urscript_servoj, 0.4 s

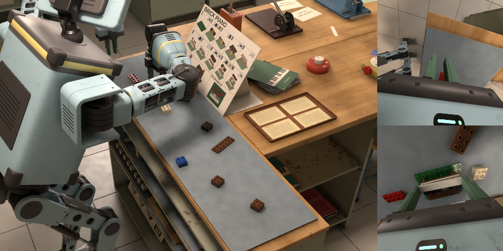R joints 113 1 -83 81 86 -101 87, 468 49 870, -10 -8 -99, -12 -99 9, 95. L joints 123 70 -91 121 91 -91 -46, 429 333 895, 0 0 -100, 99 -13 0, 18. Torso joints 362. Base. Camera -414 -1357 1993, 46 62 -63, 80 -60 0
servoj([1.9648, 0.0220, -1.4500, 1.4216, 1.5029, -1.7649, 1.5238]) # right
rq_move(35) # right
servoj([2.1483, 1.2199, -1.5944, 2.1190, 1.5961, -1.5825, -0.7981]) # left
rq_move(214) # left
set_torso([0.362])
set_base([0.000, 0.000, 0.0000])

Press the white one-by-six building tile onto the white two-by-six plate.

servoj([1.9557, 0.0483, -1.4537, 1.4800, 1.4762, -1.7405, 1.5514]) # right
rq_move(57) # right
set_base([0.000, 0.000, -0.0001])
